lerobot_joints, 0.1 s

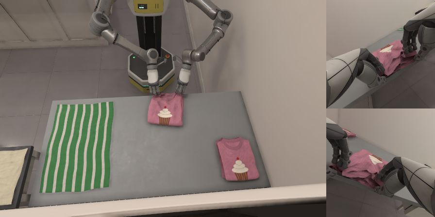R joints 89 30 -107 92 28 -60 126, 761 31 841, 28 15 -95, 95 -14 26, 23, tips 15 31 135, 25 70 135, 6 71 135, -11 71 131. L joints 66 55 -66 87 -130 38 -125, 758 161 842, 23 -22 -95, -95 14 -27, 14, tips 16 -35 134, 25 -66 135, 7 -66 135, -12 -66 131. Torso joints 628. Base. Camera 1388 -8 1844, -44 6 -89, 7 100 3
{"right_j1.pos": 89.2, "right_j2.pos": 30.2, "right_j3.pos": -106.9, "right_j4.pos": 92.5, "right_j5.pos": 28.0, "right_j6.pos": -60.1, "right_j7.pos": 125.5, "right_grip.pos": 22, "right_thumb_x.pos": 15.3, "right_thumb_y.pos": 30.9, "right_thumb_z.pos": 134.5, "right_index_x.pos": 24.9, "right_index_y.pos": 70.0, "right_index_z.pos": 135.2, "right_middle_x.pos": 6.3, "right_middle_y.pos": 70.6, "right_middle_z.pos": 135.4, "right_ring_x.pos": -11.3, "right_ring_y.pos": 70.8, "right_ring_z.pos": 131.4, "left_j1.pos": 65.5, "left_j2.pos": 55.5, "left_j3.pos": -66.2, "left_j4.pos": 86.6, "left_j5.pos": -129.6, "left_j6.pos": 38.3, "left_j7.pos": -125.4, "left_grip.pos": 14, "left_thumb_x.pos": 16.0, "left_thumb_y.pos": -35.2, "left_thumb_z.pos": 134.0, "left_index_x.pos": 24.6, "left_index_y.pos": -65.6, "left_index_z.pos": 135.4, "left_middle_x.pos": 6.7, "left_middle_y.pos": -65.8, "left_middle_z.pos": 134.8, "left_ring_x.pos": -11.6, "left_ring_y.pos": -66.3, "left_ring_z.pos": 131.4, "t1.pos": 628.0, "forward.pos": 0.0, "left.pos": 0.0, "turn_left.pos": 0.0}

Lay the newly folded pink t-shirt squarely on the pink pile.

{"right_j1.pos": 90.0, "right_j2.pos": 30.6, "right_j3.pos": -106.4, "right_j4.pos": 92.9, "right_j5.pos": 29.2, "right_j6.pos": -60.2, "right_j7.pos": 124.6, "right_grip.pos": 28, "right_thumb_x.pos": 14.3, "right_thumb_y.pos": 26.9, "right_thumb_z.pos": 134.5, "right_index_x.pos": 24.9, "right_index_y.pos": 74.0, "right_index_z.pos": 135.2, "right_middle_x.pos": 6.3, "right_middle_y.pos": 74.6, "right_middle_z.pos": 135.4, "right_ring_x.pos": -11.3, "right_ring_y.pos": 74.8, "right_ring_z.pos": 131.4, "left_j1.pos": 66.6, "left_j2.pos": 55.6, "left_j3.pos": -66.6, "left_j4.pos": 84.9, "left_j5.pos": -126.9, "left_j6.pos": 37.6, "left_j7.pos": -127.8, "left_grip.pos": 21, "left_thumb_x.pos": 15.0, "left_thumb_y.pos": -30.2, "left_thumb_z.pos": 134.0, "left_index_x.pos": 24.6, "left_index_y.pos": -70.6, "left_index_z.pos": 135.4, "left_middle_x.pos": 6.7, "left_middle_y.pos": -70.8, "left_middle_z.pos": 134.8, "left_ring_x.pos": -11.6, "left_ring_y.pos": -71.3, "left_ring_z.pos": 131.4, "t1.pos": 627.7, "forward.pos": -0.2, "left.pos": 0.0, "turn_left.pos": 0.0}
